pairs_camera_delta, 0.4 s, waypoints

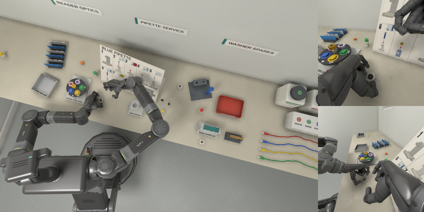R -314 -77 1249, -46 62 64, -74 -67 12, 29, tips 16 16 107, 16 77 107, 6 43 74, -10 40 66, -22 39 60. L -400 -44 1365, 48 -6 87, 39 91 -15, 28, tips 16 -17 107, 16 -77 108, 6 -43 74, -10 -40 66, -21 -39 60. Base. Camera 1357, 0 -18 -98

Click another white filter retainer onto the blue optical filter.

R: position x=+0 y=+0 z=+0 thumb thumb_x=+0 thumb_y=+0 thumb_z=+0 index index_x=+0 index_y=+1 index_z=+0 middle middle_x=+0 middle_y=+0 middle_z=+1 ring ring_x=-1 ring_y=+0 ring_z=+0 little little_x=+1 little_y=+0 little_z=+0 | L: position x=-2 y=-1 z=+0 grip=-1 thumb thumb_x=+0 thumb_y=+0 thumb_z=+0 index index_x=+0 index_y=+0 index_z=+0 middle middle_x=+0 middle_y=+0 middle_z=+1 ring ring_x=+0 ring_y=+1 ring_z=+0 little little_x=+0 little_y=+0 little_z=+0 | base forward=+0 left=+0 turn_left=+0.0
